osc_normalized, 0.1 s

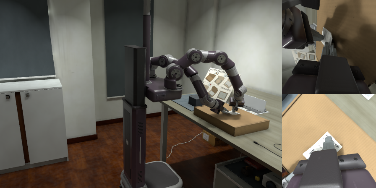R 550 -253 83, 33 47 -82, 82 -57 0, 0. L 466 -260 86, 86 1 -50, -50 -1 -86, 6. Base. Camera -715 -1475 662, 37 89 -27, 92 -39 1

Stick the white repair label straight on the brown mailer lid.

[-0.014, -0.001, 0.000, 0.000, 0.000, 0.000, 1.00, 0.000, 0.000, 0.000, 0.000, 0.000, 0.000, 0.72, 0.000, 0.000, 0.000]
